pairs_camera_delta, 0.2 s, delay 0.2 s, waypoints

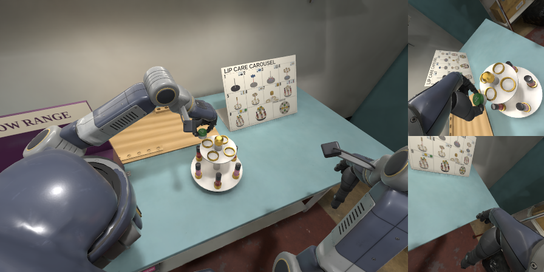R 346 126 448, 0 70 71, 56 -59 58, 96, tips 15 -12 123, 21 106 124, 4 106 125, -13 107 122, -28 104 102. L -4 -15 587, -8 57 81, -90 30 -30, 15, tips 15 -26 124, 15 -66 125, 6 -45 63, -10 -42 56, -22 -42 51. Base. Head 34 45. Camera 608, 0 -70 -71

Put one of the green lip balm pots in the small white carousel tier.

R: position x=+0 y=+0 z=+0 rotation rx=+0.1 ry=+0.0 rz=+0.0 thumb thumb_x=+0 thumb_y=+0 thumb_z=+0 | L: position x=+18 y=+10 z=-4 rotation rx=-0.1 ry=+3.2 rz=+2.5 grip=-14 thumb thumb_x=+1 thumb_y=-14 thumb_z=-4 index index_x=+2 index_y=+12 index_z=-4 middle middle_x=+0 middle_y=+1 middle_z=+1 ring ring_x=+0 ring_y=+0 ring_z=+0 little little_x=+0 little_y=+0 little_z=+0 | base forward=+0 left=+0 turn_left=+0.0 | head pan=+0.1 tilt=+0.0
